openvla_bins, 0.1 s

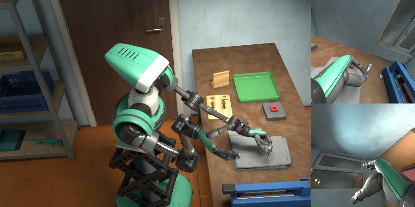R 291 135 1322, 96 -18 -20, 8 90 -43, 96, tips 15 -12 123, 21 106 124, 4 106 125, -13 107 122, -28 104 102. L 572 239 1817, 39 90 -19, -91 35 -24, 0, tips 16 -39 124, 16 -60 125, 6 -45 63, -10 -43 56, -22 -42 51. Base. Camera 1574, -10 -74 -67

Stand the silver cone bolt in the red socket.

128 128 128 128 128 128 255 128 128 128 128 128 128 128 128 128 128 128 128 128 128 128 130 115 143 126 122 124 0 128 128 128 128 128 128 128 128 128 128 128 128 128 128 128 128 128 128
